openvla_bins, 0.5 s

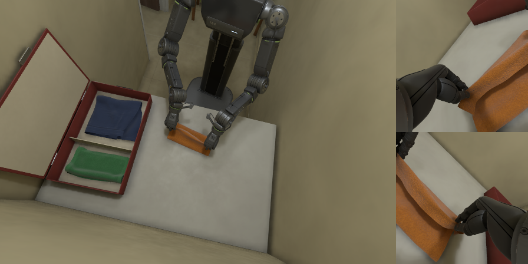R -133 -24 1098, -11 38 92, -28 87 -40, 0, tips 13 32 105, 19 44 106, 2 43 106, -11 38 102, -23 40 92. L 48 71 1082, -12 38 92, 49 -78 39, 0, tips 14 -33 105, 18 -45 106, 3 -44 106, -11 -38 102, -23 -40 91. Base. Camera 1097, 10 -35 -93

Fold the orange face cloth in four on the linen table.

135 115 144 147 136 132 0 128 128 128 128 128 128 128 128 128 128 128 128 128 128 128 135 118 142 145 140 130 0 128 128 128 128 128 128 128 128 128 128 128 128 128 128 128 128 128 128
